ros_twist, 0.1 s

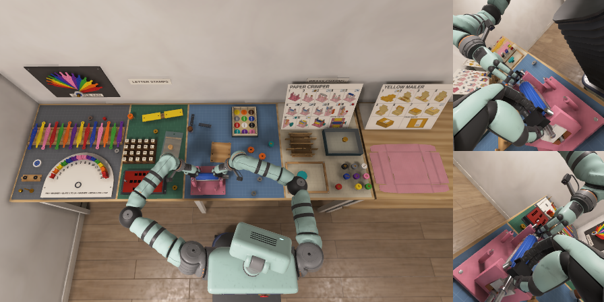R 482 130 140, -2 0 -100, -1 100 0, 18, tips 14 23 104, 21 54 105, 6 54 104. L 482 274 138, -1 0 -100, -3 100 0, 18, tips 12 -22 104, 20 -52 106, 5 -53 105. Base. Camera 111 99 1420, 37 0 -93, 0 -100 0

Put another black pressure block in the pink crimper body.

right_twist: {linear: {x: 0.000, y: 0.000, z: 0.000}, angular: {x: 0.00, y: 0.00, z: 0.00}}
right_gripper: {position: 0.003}
right_thumb: {thumb_x: 0.000, thumb_y: 0.000, thumb_z: 0.000}
right_index: {index_x: 0.000, index_y: 0.000, index_z: 0.000}
right_middle: {middle_x: 0.000, middle_y: 0.000, middle_z: 0.000}
left_twist: {linear: {x: 0.000, y: 0.000, z: 0.000}, angular: {x: 0.00, y: 0.00, z: 0.00}}
left_gripper: {position: 0.004}
left_thumb: {thumb_x: 0.014, thumb_y: -0.002, thumb_z: -0.001}
left_index: {index_x: 0.000, index_y: 0.000, index_z: 0.000}
left_middle: {middle_x: 0.000, middle_y: 0.000, middle_z: 0.000}
cmd_vel: {linear: {x: 0.000, y: 0.000}, angular: {z: 0.00}}
